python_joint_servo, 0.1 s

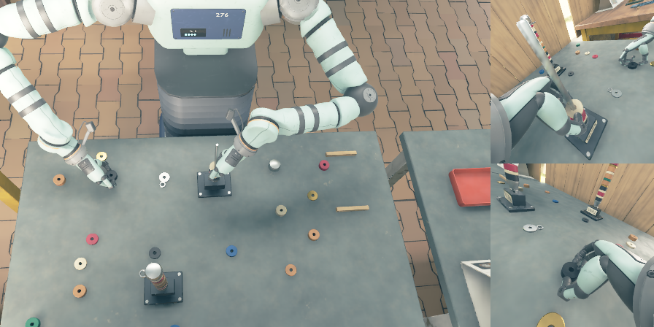R joints 31 87 -63 112 122 -14 -12, 392 -290 4, -16 44 -88, 94 35 0, 18, tips 14 17 91, 14 59 91, 5 37 63. L joints 62 47 -58 119 75 -67 79, 432 2 125, -25 -34 -90, -86 50 5, 16, tips 14 -18 91, 14 -57 92, 5 -37 56. Torso joints 213. Base. Camera 899 -54 1142, -42 13 -90, 9 99 10
right.servo_j([0.548, 1.517, -1.092, 1.948, 2.123, -0.243, -0.211])
right.gripper.move(0.018)
right.move_thumb(0.014, 0.017, 0.091)
right.move_index(0.014, 0.059, 0.091)
right.move_middle(0.005, 0.037, 0.063)
left.servo_j([1.084, 0.826, -1.016, 2.071, 1.304, -1.178, 1.379])
left.gripper.move(0.016)
left.move_thumb(0.014, -0.018, 0.091)
left.move_index(0.014, -0.057, 0.092)
left.move_middle(0.005, -0.037, 0.056)
torso.move(0.213)
base.move(0.000, 0.000, 0.000)

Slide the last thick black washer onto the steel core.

right.gripper.move(0.002)
right.move_thumb(0.015, 0.033, 0.086)
right.move_index(0.016, 0.044, 0.084)
right.move_middle(0.005, 0.037, 0.060)
left.servo_j([1.057, 0.817, -1.025, 2.056, 1.269, -1.159, 1.361])
left.gripper.move(0.014)
left.move_thumb(0.014, -0.019, 0.091)
left.move_index(0.014, -0.056, 0.092)
